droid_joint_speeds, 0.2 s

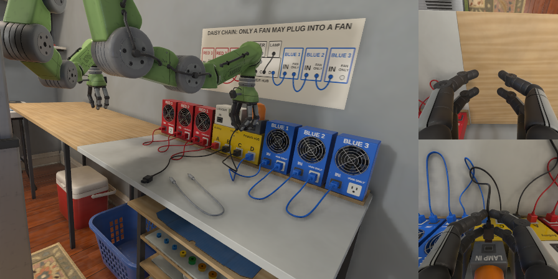R joints 3 13 54 45 124 142 30, 594 -225 170, 3 0 -100, -1 100 0, 0, tips 18 -7 147, 18 9 147, -18 16 146, -18 -15 146. L joints 44 -26 75 68 124 148 -12, 370 452 156, 9 1 -100, 0 100 1, 34, tips 18 25 147, 18 -25 147, -18 -25 147, -18 25 146. Torso joints 765. Base. Camera -167 -702 344, 74 62 -26, 65 -75 9

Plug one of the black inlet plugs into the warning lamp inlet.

[0.00, 0.23, -0.23, -0.07, 0.10, -0.14, 0.11, 1.00, 0.000, 0.000, 0.000, 0.000, 0.000, 0.000, 0.000, 0.000, 0.000, 0.000, 0.000, 0.000, 0.00, 0.00, 0.00, 0.00, 0.00, 0.00, 0.00, 0.73, 0.000, 0.000, 0.000, 0.000, 0.000, 0.000, 0.000, 0.000, 0.000, 0.000, 0.000, 0.000, 0.000, 0.000, 0.000, 0.00]
